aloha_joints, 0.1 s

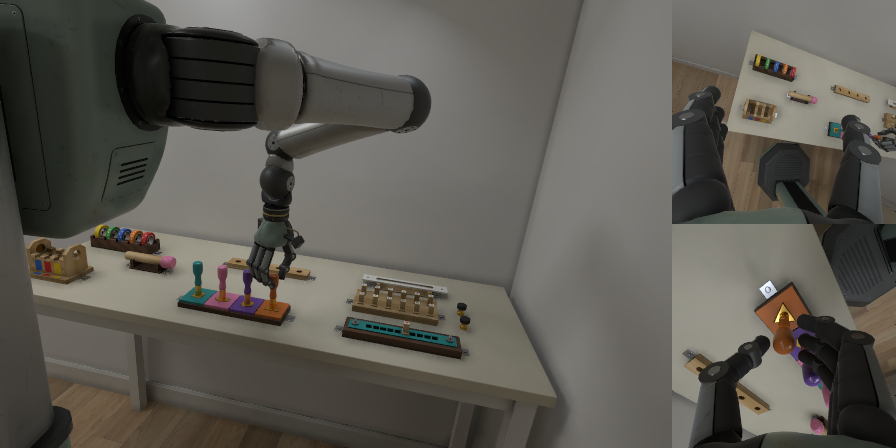R joints 92 50 -115 120 -69 -11 15, 416 -237 107, 1 0 -100, -81 59 -1, 31, tips 0 -25 145, 23 23 146, 0 24 146, -23 23 147. L joints 45 122 -27 139 -46 15 -127, 432 383 439, 62 -18 -77, 2 -97 25, 126, tips 0 76 145, 23 -74 147, 0 -74 147, -23 -74 147. Torso joints 813. Base. Camera -411 -427 520, 95 6 -30, 9 -99 9
[0.787, 2.127, -0.477, 2.435, -0.811, 0.254, -2.211, 1.00, 0.000, 0.076, 0.145, 0.023, -0.074, 0.147, 0.000, -0.074, 0.147, -0.023, -0.074, 0.147, 1.599, 0.865, -2.001, 2.096, -1.199, -0.194, 0.256, 0.24, 0.000, -0.025, 0.145, 0.023, 0.023, 0.146, 0.000, 0.024, 0.146, -0.023, 0.023, 0.147, 0.813, 0.000, 0.000, 0.000]

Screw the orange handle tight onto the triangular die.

[0.787, 2.127, -0.476, 2.434, -0.811, 0.255, -2.211, 1.00, 0.000, 0.076, 0.145, 0.023, -0.074, 0.147, 0.000, -0.074, 0.147, -0.023, -0.074, 0.147, 1.628, 0.850, -2.041, 2.098, -1.178, -0.190, -0.221, 0.24, 0.000, -0.026, 0.145, 0.023, 0.023, 0.146, 0.000, 0.023, 0.146, -0.023, 0.023, 0.146, 0.813, 0.000, 0.000, 0.000]
